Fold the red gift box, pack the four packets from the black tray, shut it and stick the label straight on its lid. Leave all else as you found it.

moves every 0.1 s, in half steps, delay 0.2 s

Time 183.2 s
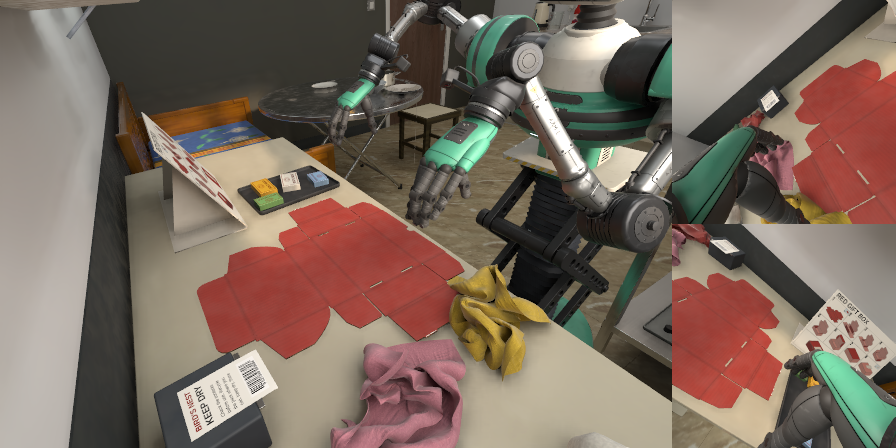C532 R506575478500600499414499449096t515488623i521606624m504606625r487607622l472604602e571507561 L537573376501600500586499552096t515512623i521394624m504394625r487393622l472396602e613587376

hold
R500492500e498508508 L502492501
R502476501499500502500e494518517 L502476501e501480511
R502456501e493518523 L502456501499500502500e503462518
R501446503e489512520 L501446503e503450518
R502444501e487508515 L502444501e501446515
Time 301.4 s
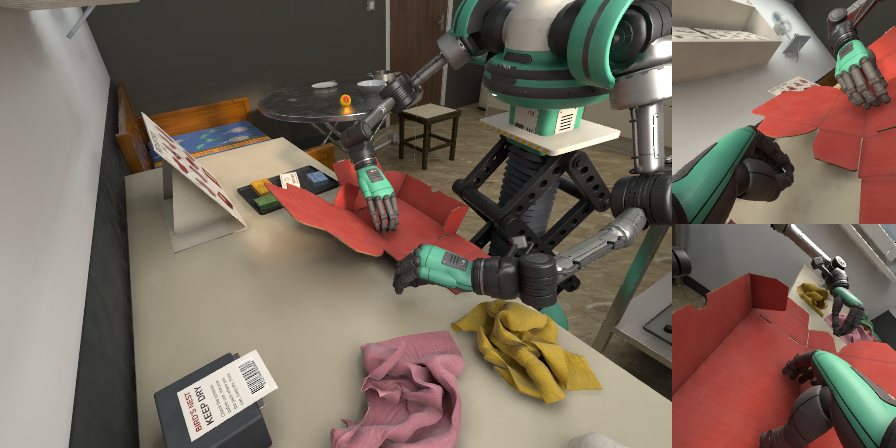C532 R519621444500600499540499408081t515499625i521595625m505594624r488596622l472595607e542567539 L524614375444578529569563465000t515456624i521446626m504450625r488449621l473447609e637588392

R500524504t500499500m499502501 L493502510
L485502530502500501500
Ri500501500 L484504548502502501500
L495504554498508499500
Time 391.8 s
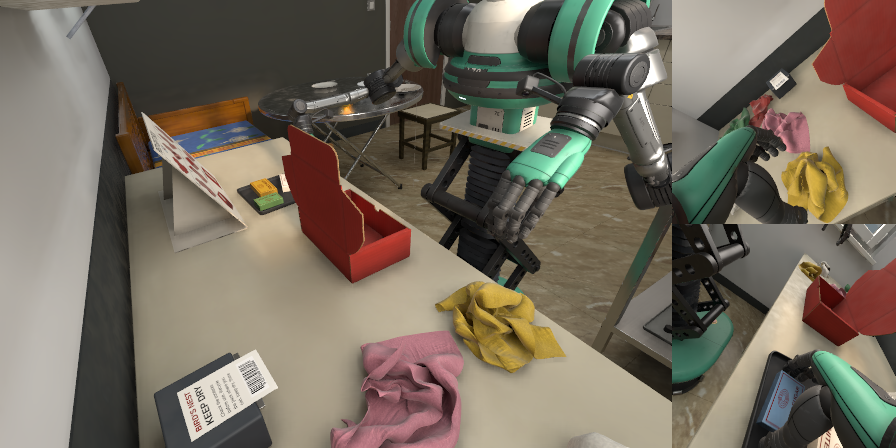C532 R474620513500600500538500408091t515494624i521600626m504600625r488600622l472600604e532567577 L565577366500600500586500551078t515500624i521407625m504407625r487406621l473405607e645583400

Rt500506500
Rt500506500i500497500m500495500r500496500
Rt500506500i500496500m500495500r500496500l500498501
Rt500506500m500495500r500496500
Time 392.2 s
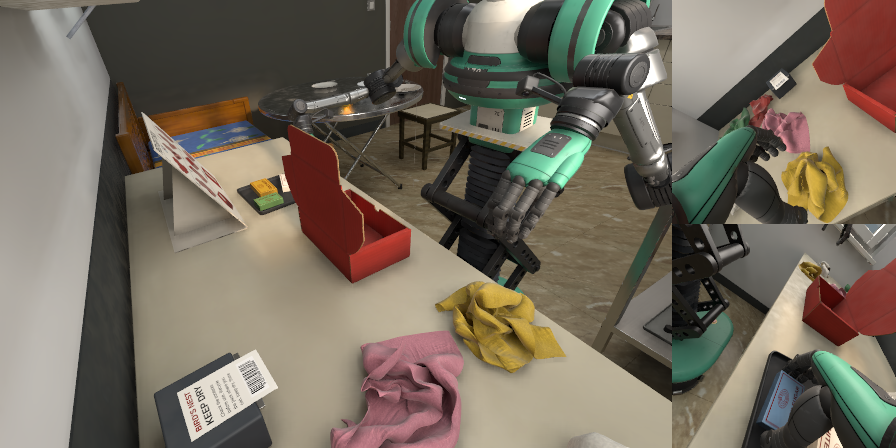C532 R474620513500600500538500408080t515501624i521596626m504595625r488596622l472599605e532567577 L565577366500600500586500551078t515500624i521407625m504407625r487406621l473405607e645583400

Rt500506500i500497500m500495500r500496500l500498501
Rt500500501i500497500m500501500r500496500l500498501
Rt500503500i500501500m500499500r500496500l500495502
Rt500509500i500499500r499500500l501493503
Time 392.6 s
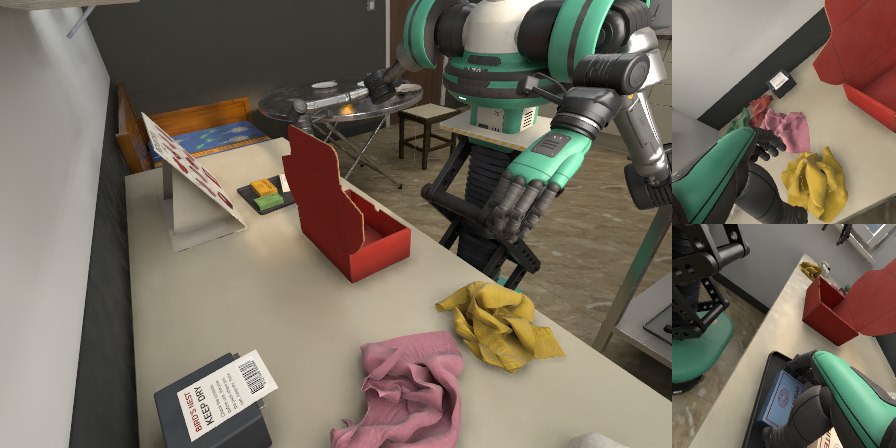C532 R474620513500600500538500408072t515504624i521592626m504591625r488591622l472597606e532567577 L565577366500600500586500551078t515500624i521407625m504407625r487406621l473405607e645583400

Rt500514500i500496501m500497500
Rt500513500r500499500
R500494500i500494501m500496500
R500466500i500494500
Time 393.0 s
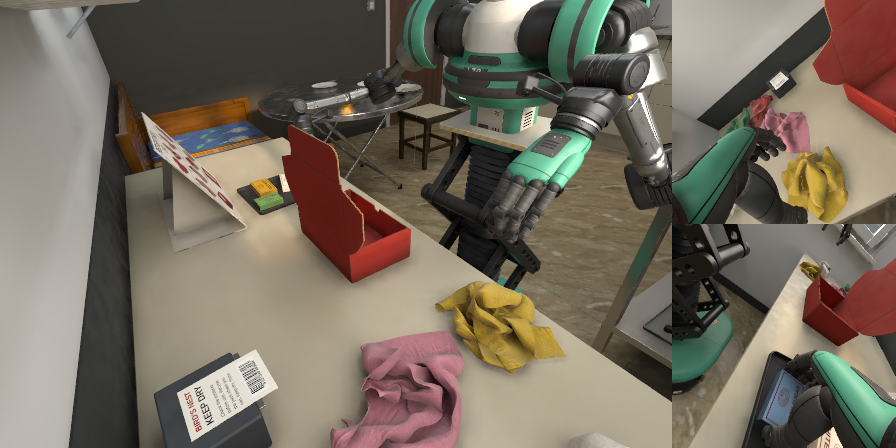C532 R474620513500600500538500408071t516506624i521592626m504592626r487592622l473589609e532567577 L565577366500600500586500551078t515500624i521407625m504407625r487406621l473405607e645583400

R500434500t499511500
R500416500
R502422500
R502450500
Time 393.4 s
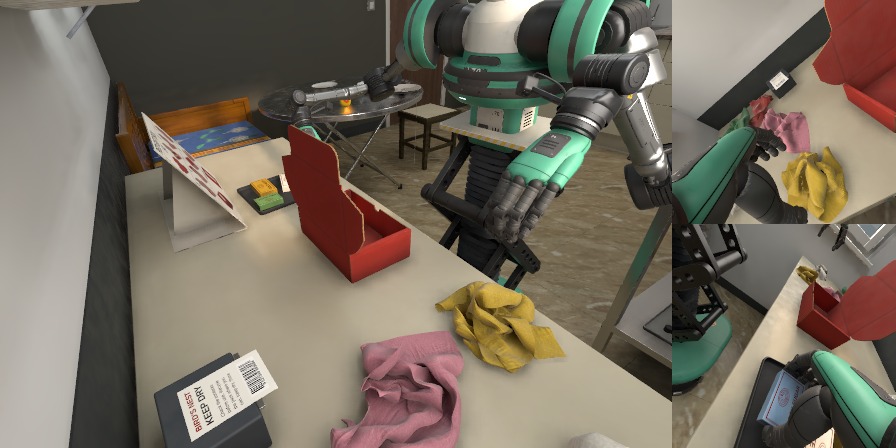C532 R474611513500600500538500408071t515506625i521592626m504592626r487592622l473588610e531565578 L564577366500600500586500551078t515500624i521407625m504407625r487406621l473405607e645583400

hold
hold
hold
R499494473502522498500
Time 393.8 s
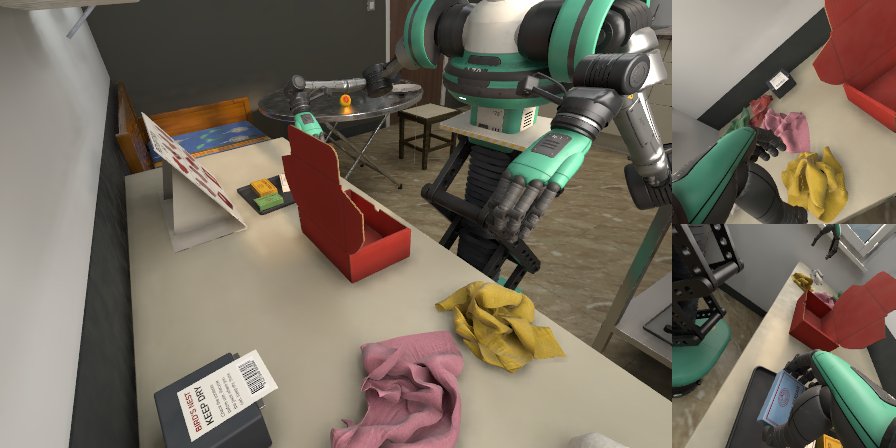C532 R475602513500600500538500408071t515506625i521592626m504592626r487592622l473588610e530562580 L565577366500600500586500551078t515500624i521407625m504407625r487406621l473405607e645583400

R500488445504546499500
R501484431506556499500
R502484429506558499500
R500486429506558499500
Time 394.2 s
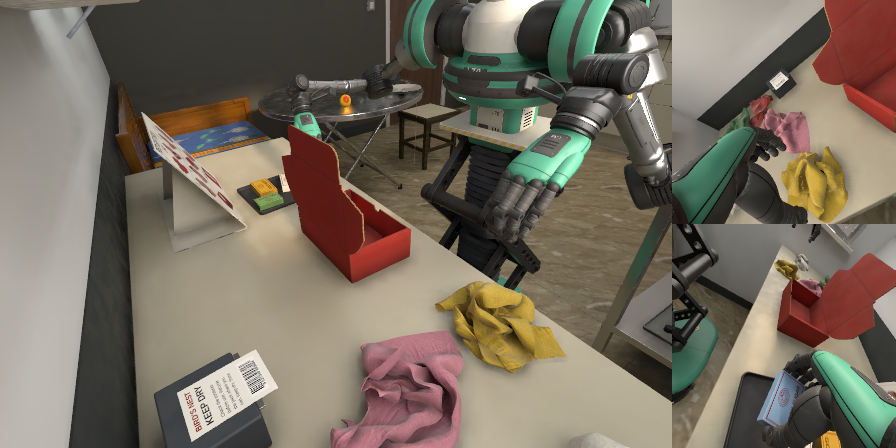C532 R475601508501600502524502403071t515506625i521592626m504592626r487592622l473588610e530563579 L565577366500600500586500551078t515500624i521407625m504407625r487406621l473405607e645583400

R499486431506558499500
R499484431506558499500
R501486431506556499500
R501486431506556499500
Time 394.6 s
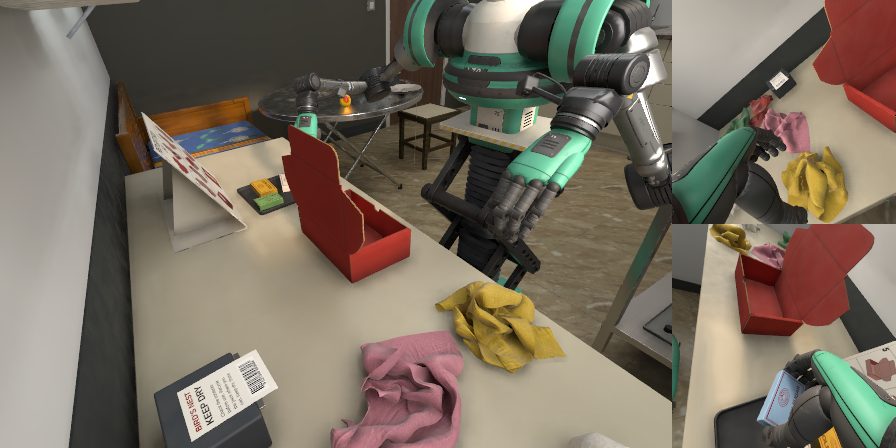C532 R475599494505600507483508402071t515506625i521592626m504592626r487592622l473588610e528565576 L565577366500600500586500551078t515500624i521407625m504407625r487406621l473405607e645583400

R501486431506558499500
R501484431504558499500
R502484429504556499500
R510486418504552501500
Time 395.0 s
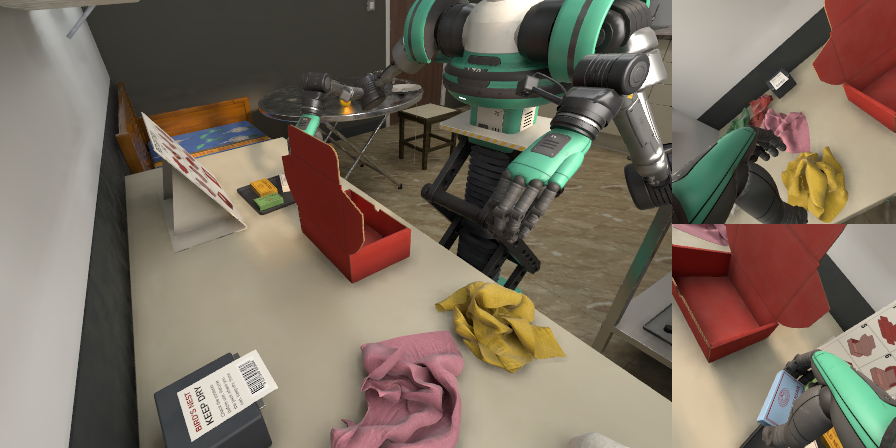C532 R475596478510599510441514420071t515506625i521592626m504592626r487592622l473588610e522569566 L565577366500600500586500551078t515500624i521407625m504407625r487406621l473405607e645583400

R522488407504546503500
R537490401501530504500
R550492402499516506500
R556496403497506507500
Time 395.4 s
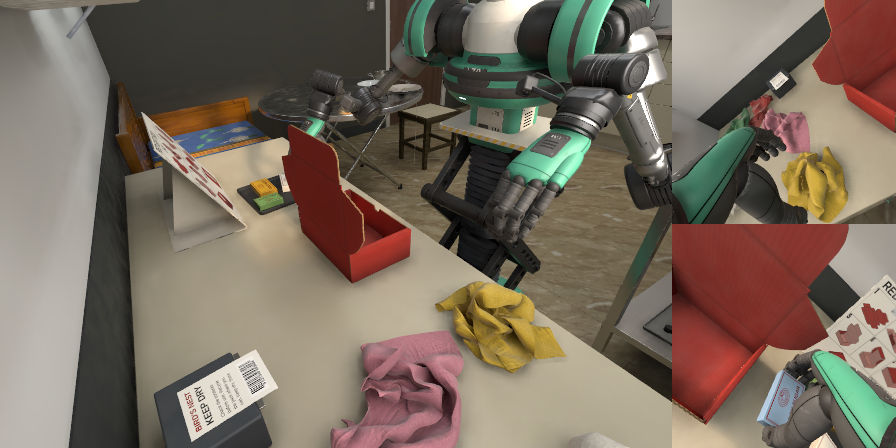C532 R477594463514599508419516444071t515506625i521592626m504592626r487592622l473588610e516575547 L564577366500600500586500551078t515500624i521407625m504407625r487406621l473405607e645583400

R558498403494500509500
R558498403494498509500
R558498403495500507500
R558500403495500507500
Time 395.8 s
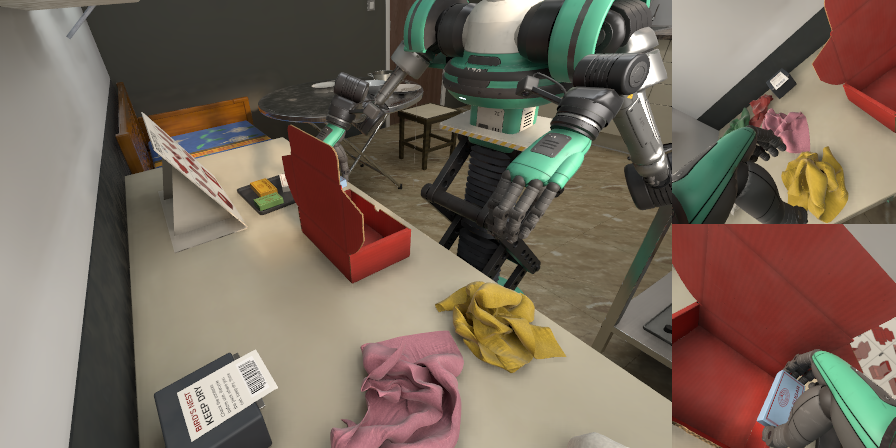C532 R489593440508600506415510449071t515506625i521592626m504592626r487592622l473588610e516578528 L565577366500600500586500551078t515500624i521407625m504407625r487406621l473405607e645583400

R559502406495500507500e510490427
R556512409495500507500e504484436
R551530416495500507500e513490443
R537562438495498505500e523506468
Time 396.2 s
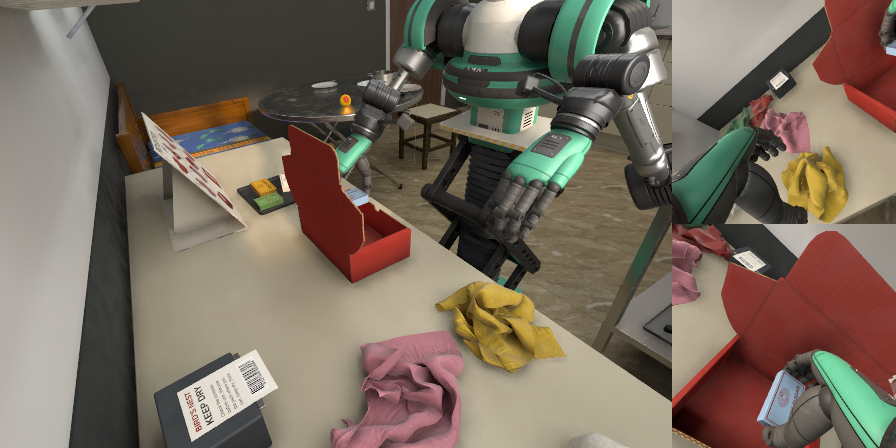C532 R501593419503600503414504449071t515506625i521592626m504592626r487592622l473588610e519578511 L565577366500600500586500551078t515500624i521407625m504407625r487406621l473405607e645583400

R521586463
R509592487
R502584498
R499568504
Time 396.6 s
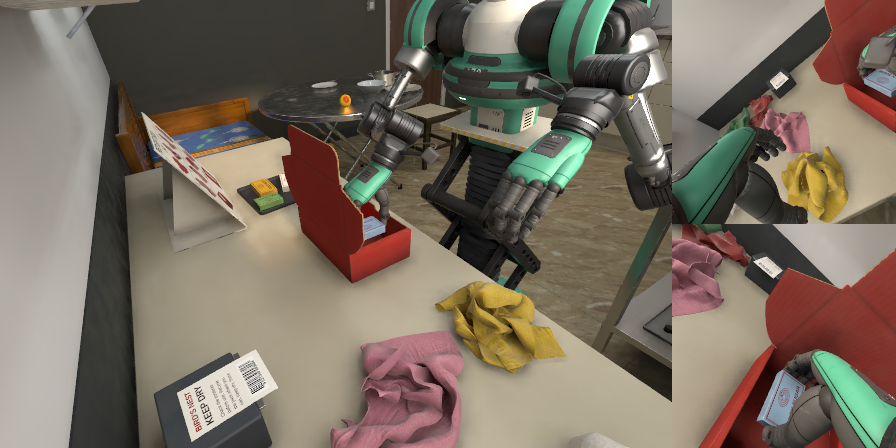C532 R508607408500600501414501449071t515506625i521592626m504592626r487592622l473588610e523578503 L565577366500600500586500551078t515500624i521407625m504407625r487406621l473405607e645583400

R500550502
R500528502
hold
hold
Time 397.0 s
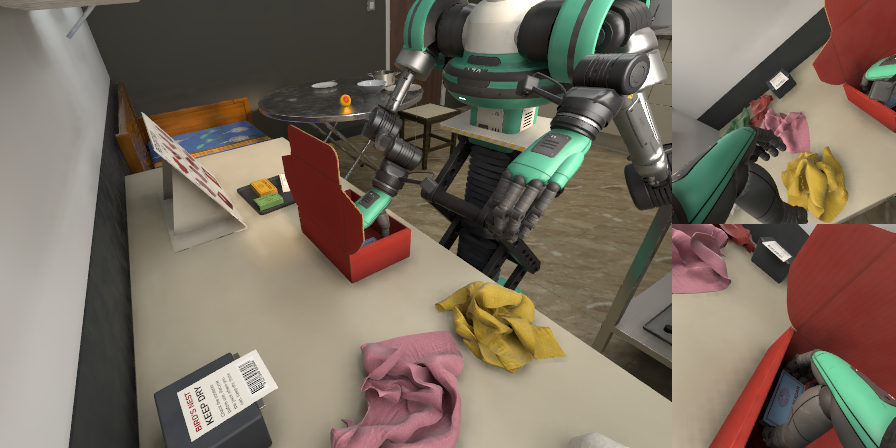C532 R508619408500600501414501449071t515506625i521592626m504592626r487592622l473588610e526581506 L565577366500600500586500551078t515500624i521407625m504407625r487406621l473405607e645583400

Rr501498500
hold
hold
R500498500
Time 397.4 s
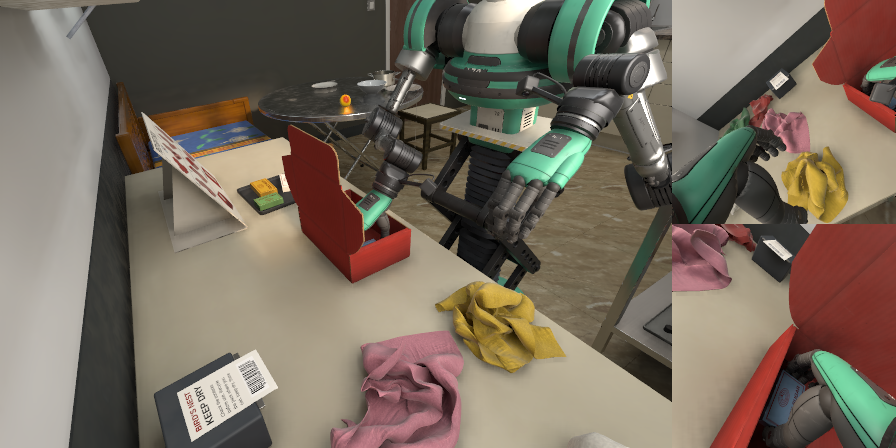C532 R508621408500600500414500448071t515506625i521592626m504592626r488592622l473588610e527581506 L565577366500600500586500551078t515500624i521407625m504407625r487406621l473405607e645583400

hold
hold
Rt500506500i500497500m500498500r500499500l500501500
Rt501500500i500499500m500499500r500499500l500501500
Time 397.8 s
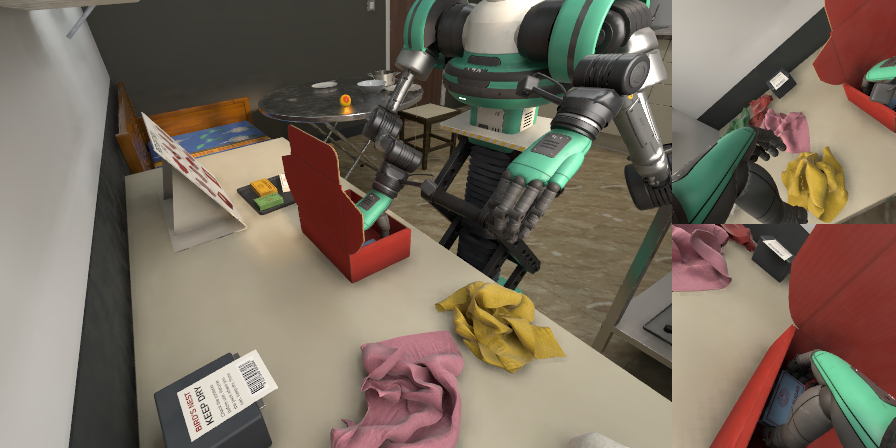C532 R508621408500600500414501449071t515506625i521592626m504592626r488592622l473588610e526581506 L565577366500600500586500551078t515500624i521407625m504407625r487406621l473405607e645583400

Rt500499500i500501500m500501500r500501500
R500498500t500499500i500502500m500502500r500502500l500501500
Rt499499500i500503500m500503500r500503500l500503499
Rt500498500i500503500m500503500r500504500l500503499
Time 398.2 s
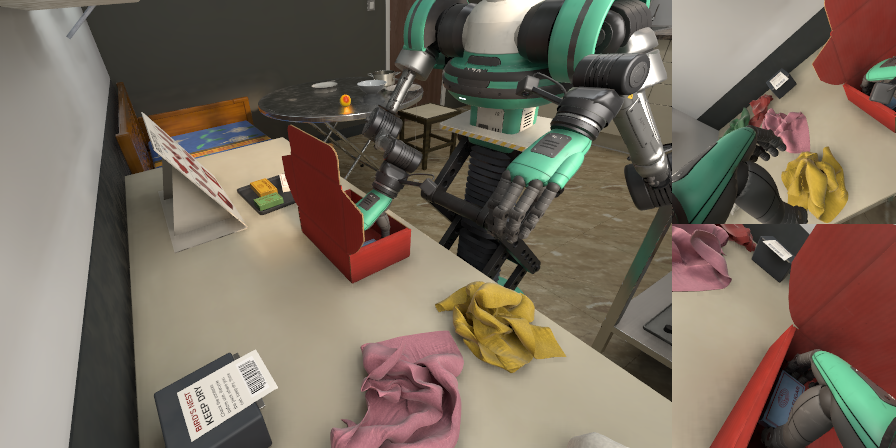C532 R508621408500600500414500448073t516504624i521592625m504592626r488592622l473588609e526581506 L565577366500600500586500551078t515500624i521407625m504407625r487406621l473405607e645583400

Rt500497500r500502500l500503499
Rt500495500i500499500r500501500l500505498
Ri500499500l499505498
hold
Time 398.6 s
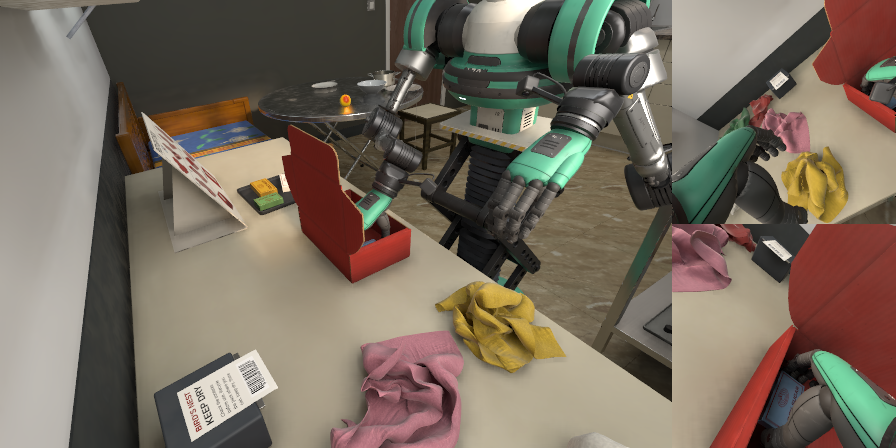C532 R508620408500600500414500448079t515502625i521596626m504596626r488596622l473592608e526581506 L565577366500600500586500551078t515500624i521407625m504407625r487406621l473405607e645583400

R500474500i500501500
R500428500e483484491
R497392506e474476487
R491384517e474474489
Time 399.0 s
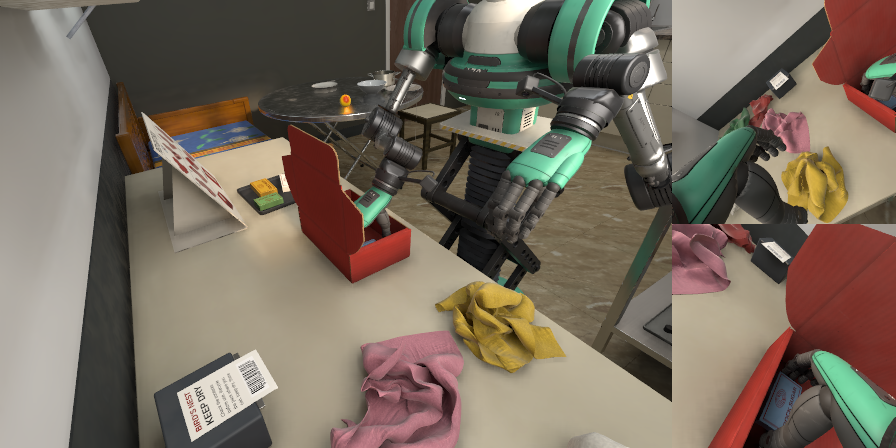C532 R508617408500600500414500448083t515498624i521595626m504596626r488596622l472595607e526581506 L565577366500600500586500551078t515500624i521407625m504407625r487406621l473405607e645583400

R478404539502500498500t500505500i500496500m500496500r500496500l500497501e468478508
R460434568503500494500e449476543
R446468591506500491500i500496500m500495500r500496500e449482572
R439486602506500491500t500503500m500499500e463490587
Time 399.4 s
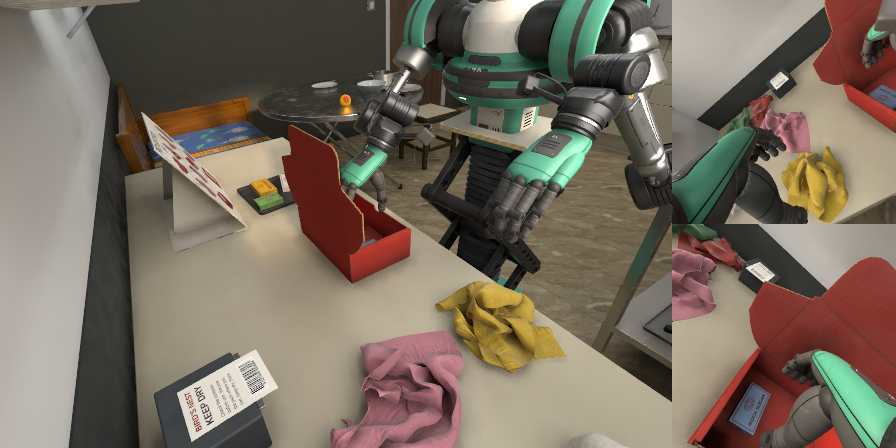C532 R505595413501600500414501448078t515501625i521593626m504594626r488594622l473592608e521576505 L565577366500600500586500551078t515500624i521407625m504407625r487406621l473405607e645583400

R439498604506500491500t500501500m500499500e476494591
R439502604506500491500t500504500i500499500m500499500
R439500602508500491500t500499500
R439500602507500493500
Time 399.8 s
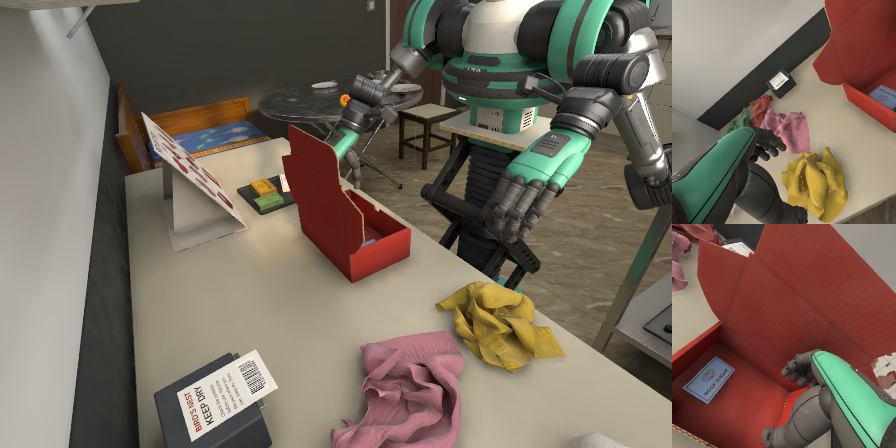C532 R493593434507600504415508448072t515504625i521591626m504591626r488591622l473589609e512574522 L564577366500600500586500551078t515500624i521407625m504407625r487406621l473405607e645583400

R439502602505502493500
R439504602503504494500
R441504603503506496500
R441506603502510502500
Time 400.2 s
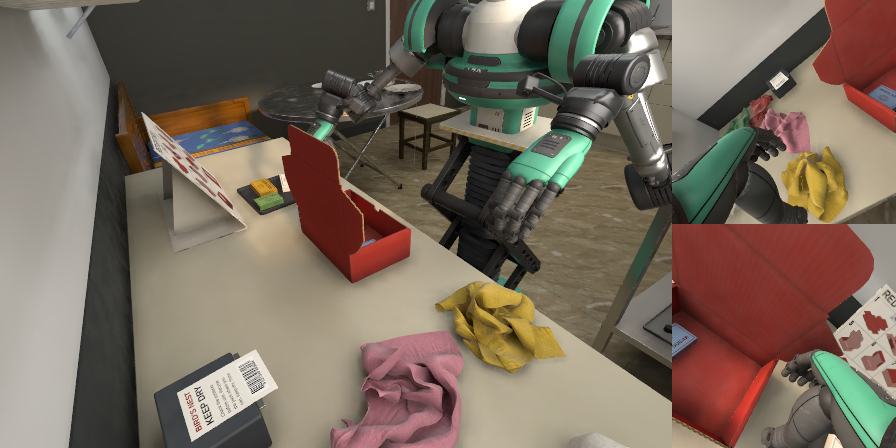C532 R480593456512599507415514450072t515503625i521590626m504590626r488591622l473589609e511571541 L565577366500600501586500551078t515500624i521407625m504407625r487406621l473405607e645583400

R443508603499516506500
R443512603498518508500e530472585
R443512605496520509500
R443512605496520511500
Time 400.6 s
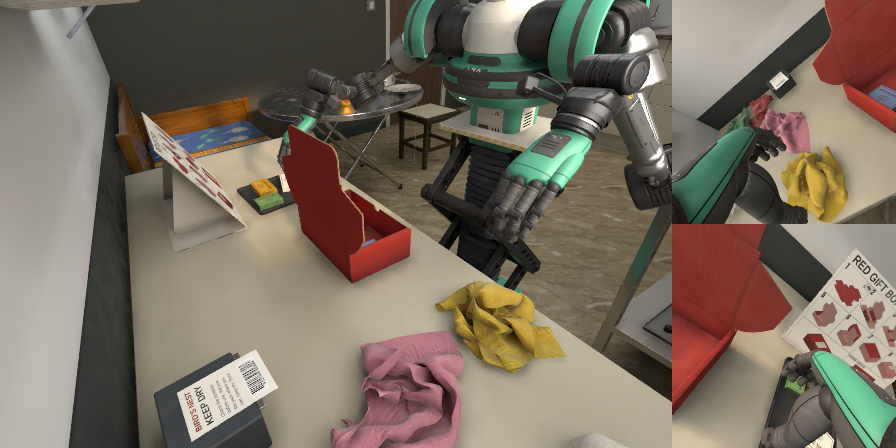C532 R468594477511599505410512457072t515503625i521590626m504590626r488591622l473589609e514566560 L565577366500600501586500551078t515500624i521407625m504407625r487406621l473405607e645583400

R445514603496520511500
R446520600498520510500
R456532581498518508500
R471548554499512506500
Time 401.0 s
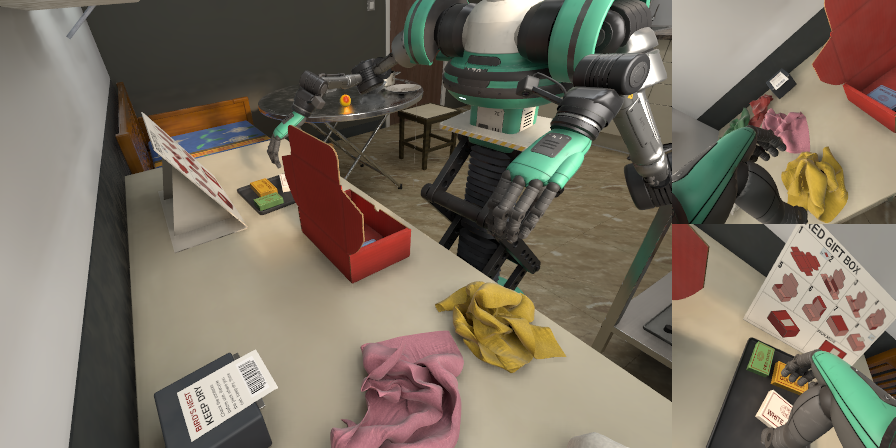C532 R456597499504600501405504470072t515503625i521590626m504590626r488591622l473589609e521557577 L565577366500600500586500551078t515500624i521407625m504407625r487406621l473405607e645583400

R487546526499506504500
R496526509
hold
hold
